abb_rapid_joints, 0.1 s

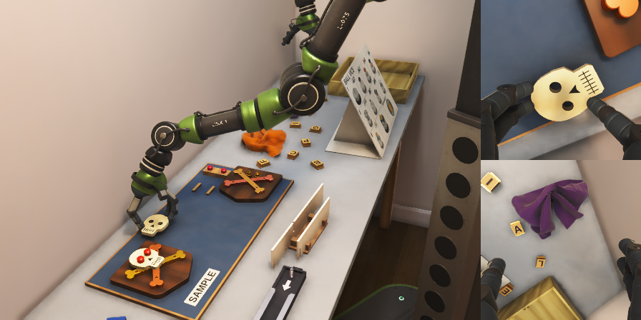R joints -8 51 38 0 -111 1, 737 -132 239, 31 4 -95, 94 12 31, 126, tips 0 -75 146, 12 74 147, -12 74 147. L joints 53 19 58 -30 -46 -131, 379 674 41, 0 0 -100, 6 100 0, 60, tips 0 39 145, 12 -39 146, -12 -38 146. Torso joints 803. Base. Camera -636 1065 815, 72 -48 -50, -57 -82 -4
T_ROB_R: MoveAbsJ [-7.6,51.2,37.7,0.2,-110.8,0.6], vmax, fine, tool0;
T_ROB_R: g_MoveTo 126.1;
T_ROB_R: Set_thumb [0.0,-74.8,145.6];
T_ROB_R: Set_index [11.5,73.6,146.7];
T_ROB_R: Set_middle [-11.5,73.6,146.7];
T_ROB_L: MoveAbsJ [52.6,18.7,58.0,-29.9,-46.0,-130.9], vmax, fine, tool0;
T_ROB_L: g_MoveTo 60.2;
T_ROB_L: Set_thumb [0.0,38.8,145.2];
T_ROB_L: Set_index [11.5,-39.0,146.4];
T_ROB_L: Set_middle [-11.5,-37.9,146.4];
Set_torso [802.9];
Set_base [0.0,0.0,0.0];

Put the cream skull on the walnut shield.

T_ROB_R: MoveAbsJ [-7.5,51.2,37.8,0.2,-110.9,0.6], vmax, fine, tool0;
T_ROB_L: MoveAbsJ [50.1,12.5,72.0,-27.6,-53.5,-133.5], vmax, fine, tool0;
T_ROB_L: g_MoveTo 45.5;
T_ROB_L: Set_thumb [0.0,30.2,143.6];
T_ROB_L: Set_index [11.5,-30.7,145.6];
T_ROB_L: Set_middle [-11.5,-29.6,145.5];
